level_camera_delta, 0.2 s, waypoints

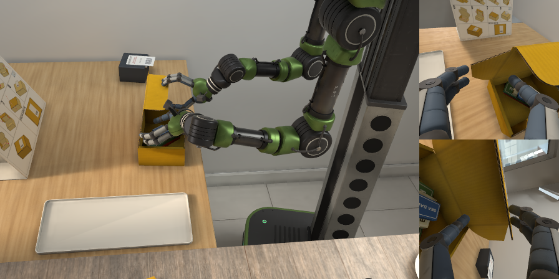R -97 905 1321, -99 13 -4, -14 -98 16, 70, tips 0 -44 145, 12 42 147, -12 44 147. L -135 908 1129, -80 51 31, 34 -5 94, 69, tips 0 44 145, 12 -43 147, -12 -43 146. Base. Camera 1096, 3 64 77, 100 -5 0

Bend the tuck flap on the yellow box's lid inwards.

R524501536468498490497t500500500i500500499m500495500 L500500500500500500501t500500500i500500500m500500500 B500500500
